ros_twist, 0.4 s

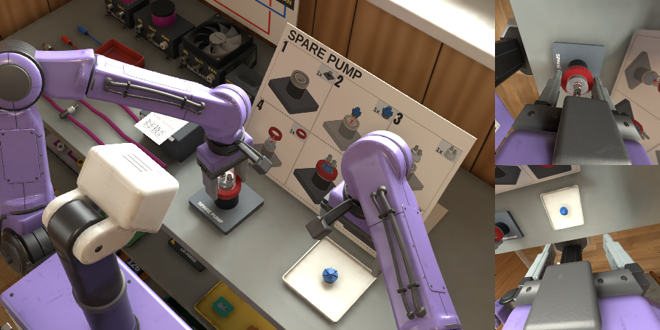R 395 -154 215, 0 0 -100, 0 -100 0, 94. L 412 146 74, 0 0 -100, 99 -13 0, 58. Base. Camera -90 -376 1076, 44 41 -79, 70 -72 2

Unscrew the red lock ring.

right_twist: {linear: {x: 0.000, y: 0.000, z: 0.000}, angular: {x: 0.00, y: 0.00, z: 0.00}}
right_gripper: {position: 0.094}
left_twist: {linear: {x: 0.000, y: 0.000, z: 0.000}, angular: {x: 0.00, y: 0.00, z: 0.01}}
left_gripper: {position: 0.049}
cmd_vel: {linear: {x: 0.000, y: 0.000}, angular: {z: 0.000}}
